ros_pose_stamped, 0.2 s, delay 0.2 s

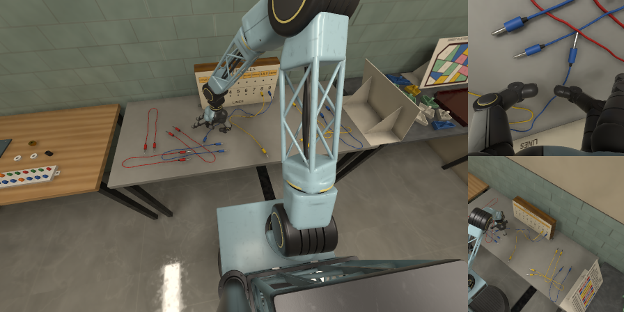R 641 200 57, 9 6 -99, 40 91 9, 27, tips 0 -26 158, 30 125 157, 0 24 160, -30 122 160. Base. Camera 8 194 781, 52 -8 -85, -14 -99 0
pose: {position: {x: 0.6405, y: 0.1997, z: 0.0574}, orientation: {x: 0.206, y: 0.977, z: 0.038, w: 0.038}}
gripper: {position: 0.0268}
thumb: {thumb_x: 0.0000, thumb_y: -0.0261, thumb_z: 0.1579}
index: {index_x: 0.0303, index_y: 0.1245, index_z: 0.1571}
middle: {middle_x: 0.0000, middle_y: 0.0241, middle_z: 0.1602}
ring: {ring_x: -0.0303, ring_y: 0.1218, ring_z: 0.1596}
base: {forward: 0.0000, left: 0.0000, turn_left: 0.000}

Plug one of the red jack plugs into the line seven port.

pose: {position: {x: 0.6122, y: 0.2728, z: 0.0569}, orientation: {x: 0.395, y: 0.918, z: 0.013, w: 0.039}}
gripper: {position: 0.0265}
thumb: {thumb_x: 0.0000, thumb_y: -0.0262, thumb_z: 0.1582}
index: {index_x: 0.0303, index_y: 0.1248, index_z: 0.1568}
middle: {middle_x: 0.0000, middle_y: 0.0240, middle_z: 0.1601}
ring: {ring_x: -0.0303, ring_y: 0.1257, ring_z: 0.1557}
